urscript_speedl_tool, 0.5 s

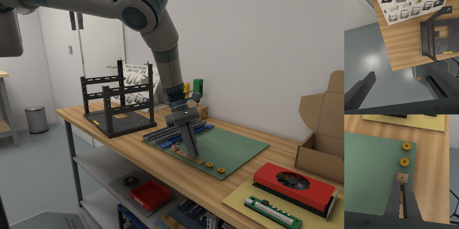R 78 384 711, 29 91 -31, -72 0 -70, 8. L -568 -88 1412, 0 100 0, 63 0 -78, 128. Base. Camera 1219, 0 31 95, 100 0 0

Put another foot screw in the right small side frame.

speedl(in_tool([-0.081, 0.005, -0.177, 0.00, 0.00, 0.01]), a=5) # right
rq_move(255) # right
speedl(in_tool([0.000, 0.000, 0.000, 0.00, 0.00, 0.00]), a=5) # left
rq_move(0) # left
set_base([0.000, 0.000, 0.000])
